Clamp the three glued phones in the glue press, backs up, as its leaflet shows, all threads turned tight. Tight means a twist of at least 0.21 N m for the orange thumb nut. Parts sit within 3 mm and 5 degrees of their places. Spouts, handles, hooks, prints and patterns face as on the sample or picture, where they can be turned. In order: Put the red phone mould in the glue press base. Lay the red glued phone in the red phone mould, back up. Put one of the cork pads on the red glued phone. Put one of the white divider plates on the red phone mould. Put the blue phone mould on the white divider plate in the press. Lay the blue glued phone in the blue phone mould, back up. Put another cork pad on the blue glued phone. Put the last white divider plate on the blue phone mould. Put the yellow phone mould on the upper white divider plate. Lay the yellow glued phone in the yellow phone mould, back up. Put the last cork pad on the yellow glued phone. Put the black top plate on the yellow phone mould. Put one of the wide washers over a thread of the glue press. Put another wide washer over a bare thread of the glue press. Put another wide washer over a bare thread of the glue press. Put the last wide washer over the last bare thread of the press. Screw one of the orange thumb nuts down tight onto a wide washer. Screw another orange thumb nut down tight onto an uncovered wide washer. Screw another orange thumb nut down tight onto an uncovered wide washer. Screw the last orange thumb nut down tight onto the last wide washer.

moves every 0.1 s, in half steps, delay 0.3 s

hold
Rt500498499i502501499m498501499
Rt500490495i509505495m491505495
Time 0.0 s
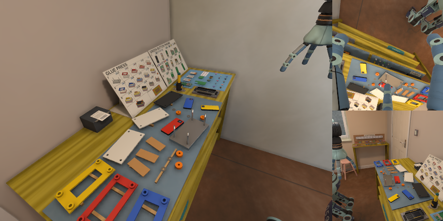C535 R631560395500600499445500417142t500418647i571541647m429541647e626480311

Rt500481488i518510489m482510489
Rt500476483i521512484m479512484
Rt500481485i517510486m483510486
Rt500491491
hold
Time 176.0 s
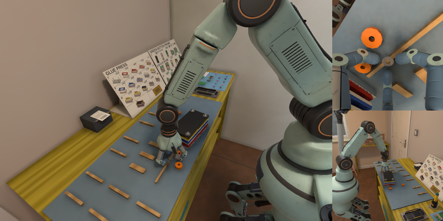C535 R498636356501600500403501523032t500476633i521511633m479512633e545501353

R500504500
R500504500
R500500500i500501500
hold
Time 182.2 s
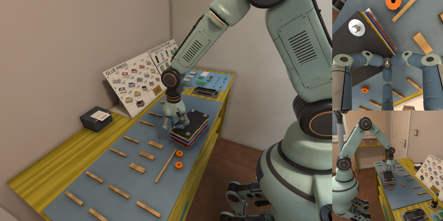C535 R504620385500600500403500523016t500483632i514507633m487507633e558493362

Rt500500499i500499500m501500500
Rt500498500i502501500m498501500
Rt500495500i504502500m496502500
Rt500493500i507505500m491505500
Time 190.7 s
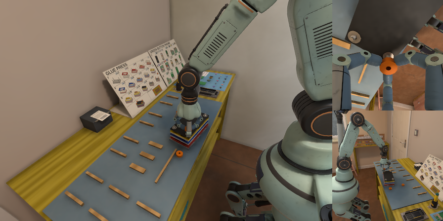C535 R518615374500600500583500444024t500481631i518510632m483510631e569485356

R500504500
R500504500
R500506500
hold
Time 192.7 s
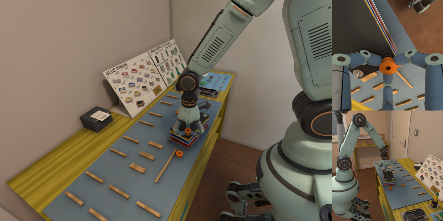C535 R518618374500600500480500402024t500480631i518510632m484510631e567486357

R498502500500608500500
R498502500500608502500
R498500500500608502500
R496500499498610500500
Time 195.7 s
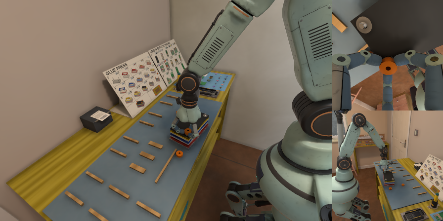C535 R518619373500600500599500489025t500480631i518511632m482510631e567486357

R500500500500406500500m499501500
R500500500502394500500
R500500500502392500500t500499501i501501501m499500501
R500500500500392500500
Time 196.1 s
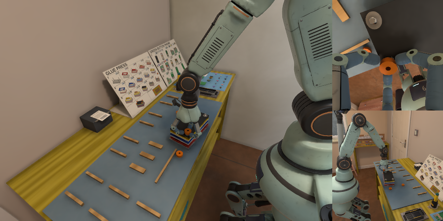C535 R518619373500600500598500518031t500476631i520512632m480512631e567487357

R500500500500390500500m499500501
R500500500500390500500
R500498500502392500500t500500501
R500500500502390500500
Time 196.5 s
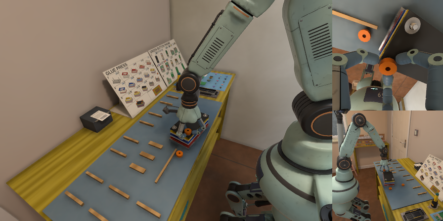C535 R518619373500600500546500589033t500475632i521512633m479512632e567487357

R500500500500392500500
R500500500500394498500
R500500500502392499500
R500500500500392500500
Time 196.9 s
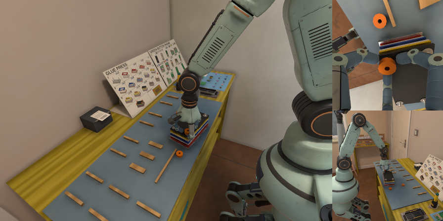C535 R518619373500600500476500597034t500475633i521512633m479512632e567486357

R500500500500392500500
R500500502500392500500
R500500500500392500500
R500500500502392500500
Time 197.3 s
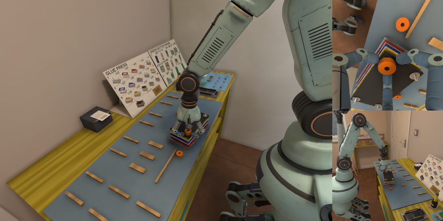C535 R518619373500600500413500549034t500475633i521512633m479512632e567487357

R500500500502392500500
R500498500500390500500
R500498500500390500500
R500500500502390500500
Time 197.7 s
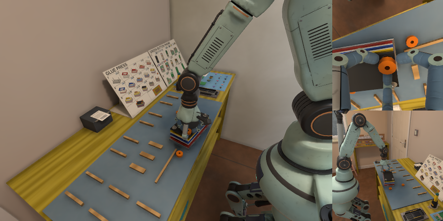C535 R518619374500600500404500471034t500475633i521512633m479512632e567486357

R500500500502390500500
R500500500502390500500
R500500500502392500500
R500500500500392498500
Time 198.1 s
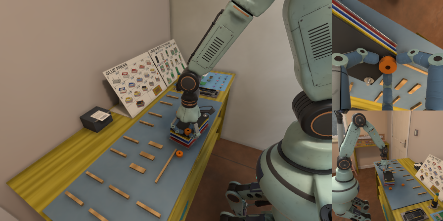C535 R518618374500600500457500410034t500475633i521512633m479512632e567486357

R500500500500392498500
R500500500500390500500
R500500500502398500500
R500500500502438500500
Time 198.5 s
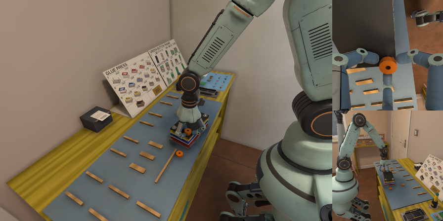C535 R518618374500600500536500407034t500475633i521512633m479512632e567486357

R500500500500478500500
hold
hold
R500500500500504500500t500505500i496497500m504498500
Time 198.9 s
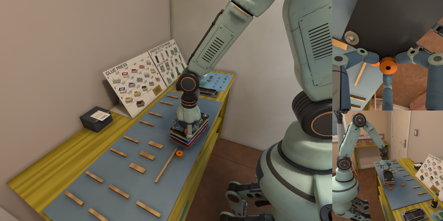C535 R518618373500600500587500451034t500475633i521513633m479512632e567486357

R500500500500508500500
R500500500500520500500t500505500i496497500m504498500
R500500500500536502500t500504500i500500499m501500500
R500500500500566502500t500499499i498500499m501499499
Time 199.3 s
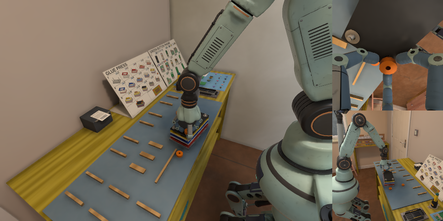C535 R518618374500600500587500451032t500476633i521512633m479512633e567486357

R500500500498594500500t500501498i494498497m504497497
R500500500498604500500t500503496i491496495m508494495
R500500500500608500500t500506496i490495494m509494495
R500500500500608500500
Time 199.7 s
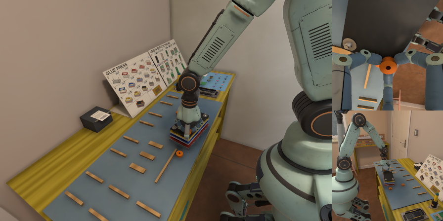C535 R518618374499600500569501427027t500480633i520510633m481512633e567486357

R500500500498608500500m507496496
R500498500498608500500i491496495
R500498500498610500500
R500500500500608500500
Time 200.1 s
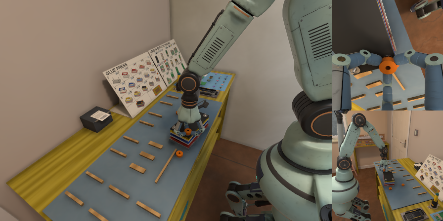C535 R518619374500600500495500400024t500480631i518509632m483509632e567486357

R500500500500608500500
R498498500500610500500
R498498500498610500500
R498500500498608500500
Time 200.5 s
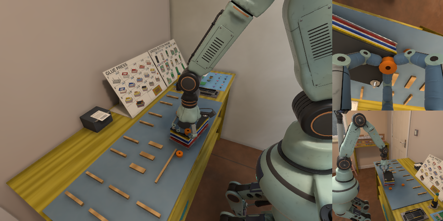C535 R518619374500600500418500443023t500480631i518509632m483509632e567486357

R498500500500608500500
R498498500500608500500
R498498500500610502500
R498500500500610502500
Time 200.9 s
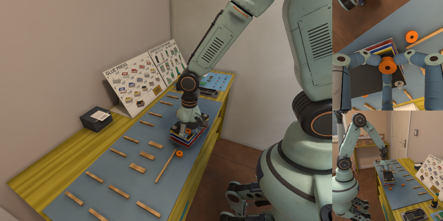C535 R518619374500600500402500521024t500480632i518509632m483509632e567487357

R498500500500608500500
R498500500498608500500
R498498500498608500500
R498498500500608500500t500505498i492495496m508497496
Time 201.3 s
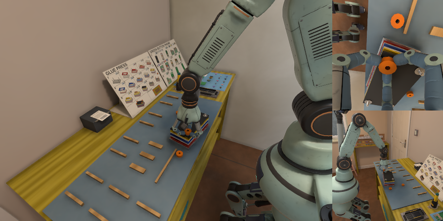C535 R518619374500600500449500586023t500480631i517509632m483509632e567487357

R498500500500608500500
R498500501500608502500
R498500501500610502500
R498500501500608500500
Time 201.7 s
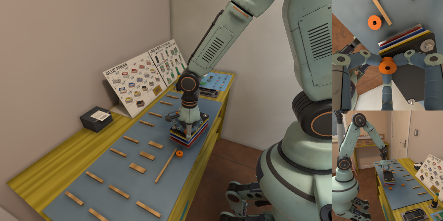C535 R518619373500600500528500596024t500480632i518509632m483509632e567487357

R498500501498608500500
R498500501498610500500
R498500501500600500500
R498500501500562500500
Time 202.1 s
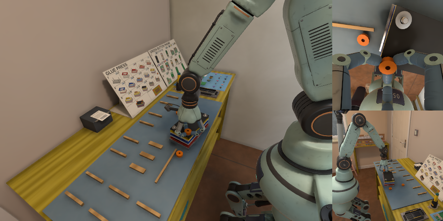C535 R518619373500600500589500545024t500480632i518509632m483509632e567487357

R500500502500524500500i492494494
hold
hold
R500500502500496500500t500504498i494496496m506497497
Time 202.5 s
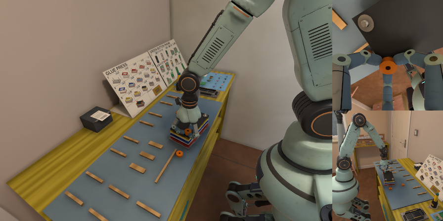C535 R518619373500600500599500490024t500480632i518509632m483510632e567487357

R500500502500490500500t500501499i498499499m502499499
R500500502500478500500t500499500i501500500m499501500
R500500502500462500500t500497500i503501500m498502500
R500500500500434500500t500495500i504501500m497502500
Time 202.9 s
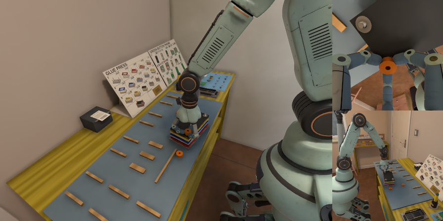C535 R518619373500600500599500488024t500480632i518509632m483510632e567487357

R500500500500406500500t500496500i503501500m498502500
R500500500500394500500t500498500
R500500500502392500500i501501500m499501500
R500500500502390500500i500501500
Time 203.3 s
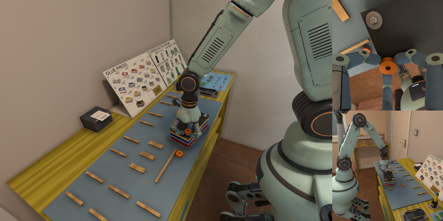C535 R518619373500600500598500518030t500477632i520510632m480511632e567486357

R500500500500392500500
R500500500500392500500i500501500
R500500500502392500500
R500500500502392500500
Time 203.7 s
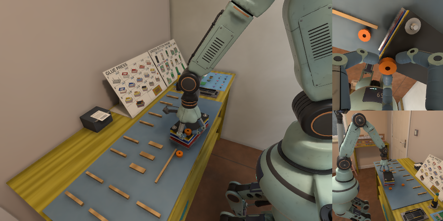C535 R518619373500600500554500584034t500475632i522511633m479512632e567486357

R500500500500392498500
R500500500500392498500t500499501
R500500500500392500500
R500498500500390500500
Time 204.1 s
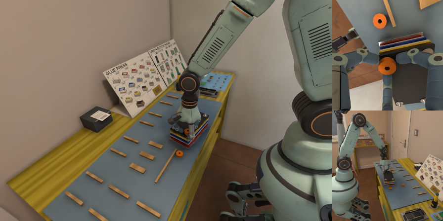C535 R518619373499600500476500597034t500475632i522512633m478512632e567486357

R500498500502392500500
R500500500502392500500
R500500500500392500500
R500500500500392500500
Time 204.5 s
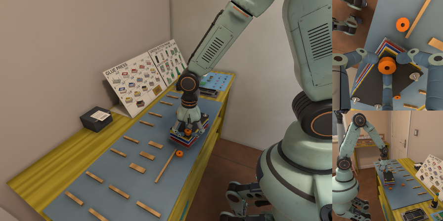C535 R518618373500600500408500539034t500474633i522512633m478512632e567486357

R500500500502392500500
R500500500502390500500
R500500500500390498500
R500500500500392498500
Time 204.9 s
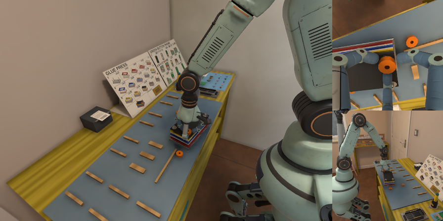C535 R518618373500600500405500470035t500474633i522512633m478512632e567486357

R500500500502392500500
R500500500502392500500
R500500500500390500500
R500500500500390500500
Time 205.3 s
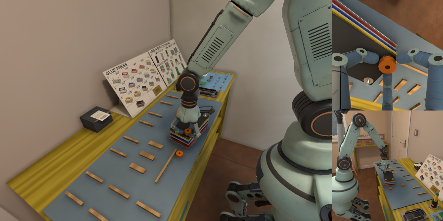C535 R518618373500600500457500410035t500474633i522512633m478512632e567487357

R500500502502390500500
R500500500502390500500
R500500500500400500500
R500498500500436500500
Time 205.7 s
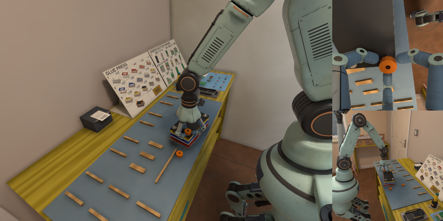C535 R518618373500600500537500407035t500474633i522512633m478512632e567486357

hold
hold
hold
R500502500500504500500t500505500i495498500m504498500
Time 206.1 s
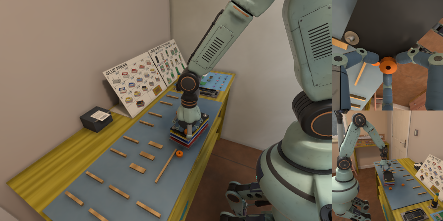C535 R518618374500600500587500451035t500474633i522512633m478512632e567486357

R500502500500508500500
R500500500500518500500t500505500m504498500
R500498500500536500500t500504500i500500499m500500501
R500500500500566500500t500503500m499500500
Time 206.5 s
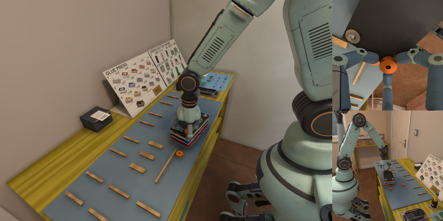C535 R518618374500600500587500451033t500475633i521512633m479512632e567486357

R500500500498594500500t500499499i497499499m502498499
R500500500498608500500t500501497i493496497m506496496
R500500500500608500500t500504496i490495495m509495495
R500500500500608500500t500506497i490495495m509495495
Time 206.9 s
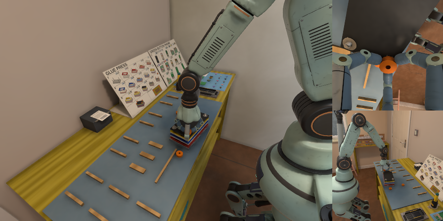C535 R518618374500600500570500428027t500480633i519511633m481511633e567486357

R500500500500608500500
R500500500498610500500t500505497m507496496
R500500500498608500500
R500500500500610500500
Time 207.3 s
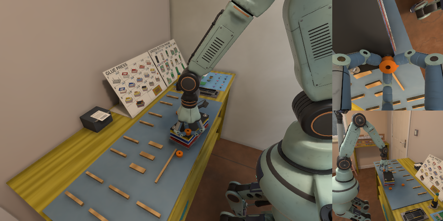C535 R518618374500600500496500400024t500480632i518509632m483509632e567486357

R498500500500608500500
R498500500500608500500
R500500500500610500500
R498500500500610502500
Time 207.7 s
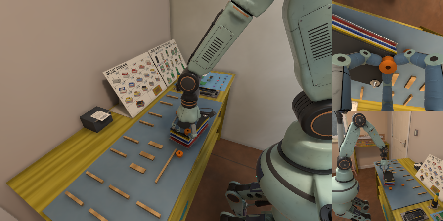C535 R518619374500600500424500435023t500480632i518509632m483509632e567487357

R498500500500608502500
R498500500498608500500
R498500500498608500500
R498500500500610500500
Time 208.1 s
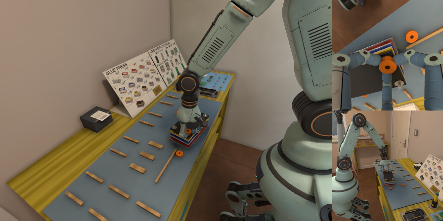C535 R518619374500600500401500512023t500479632i517509632m483508632e567486357

R498500500500610500500
R498500500498608500500
R498500500500608500500
R498500500500608500500
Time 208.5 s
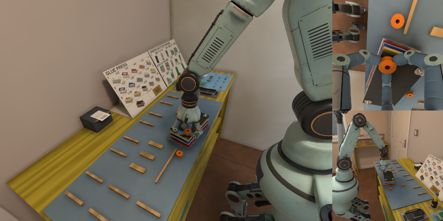C535 R518619374500600500441500580023t500479632i517509632m483508632e567487357

R498500500500610502500i493496495m509498495
R498500501500610502500
R498500501500608500500
R498500501498608500500
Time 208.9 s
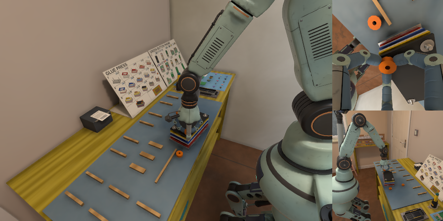C535 R518619373500600500518500598024t500480632i517509632m482508632e567487357

R498500501498608500500
R498500501500608500500
R498500501500602500500
R500500502500562500500
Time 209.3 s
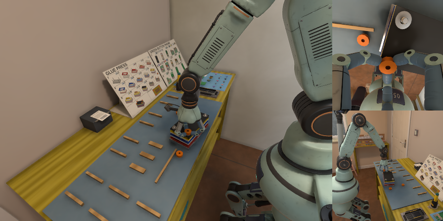C535 R518619373500600500585500553024t500480631i518509632m483509632e567487357

R500500502500522500500
hold
hold
R500498502500496500500t500503499i493497497m506496497
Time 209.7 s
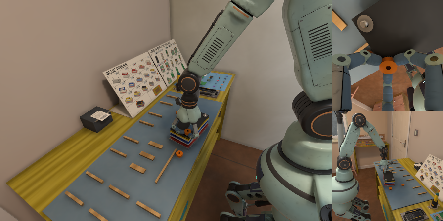C535 R518619373500600500599500489024t500480631i518509632m483510631e567487357

R500498502500492500500t500501499i498499499m502499499
R500500502500480500500t500499500i501500500m499501500
R500500502500462500500t500497500i503501500m498502500
R500500500500432500500t500496500i503501500m498502500
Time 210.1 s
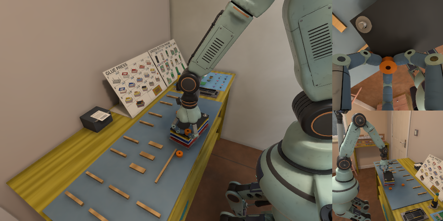C535 R518619373500600500599500488024t500480632i518509632m483510632e567487357

R500500500500406500500
R500500500500394500500
R500500500500390500500
R500500500502390500500i501501500m499501500
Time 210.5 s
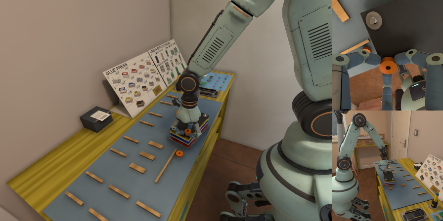C535 R518619373500600500598500518030t500477632i520511632m480511632e567487357

R500500500502392500500
R500500500500392500500m499501500
R500500500500390500500
R500500500500390500500
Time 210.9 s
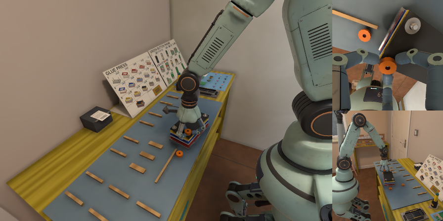C535 R518619373500600500555500583032t500476632i521511632m479512632e567486357

R500500500502390500500t500499501
R500500500502390500500
R500500500500392498500
R500500500500392498500
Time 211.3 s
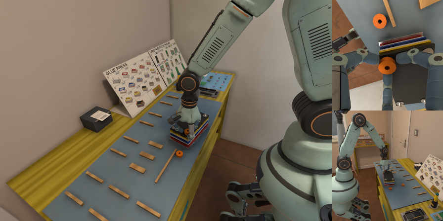C535 R518619373500600500467500594034t500475632i522512632m479512632e567486357

R500500500502390500500
R500498500502392500500
R500498500500392500500
R500500500500390500500
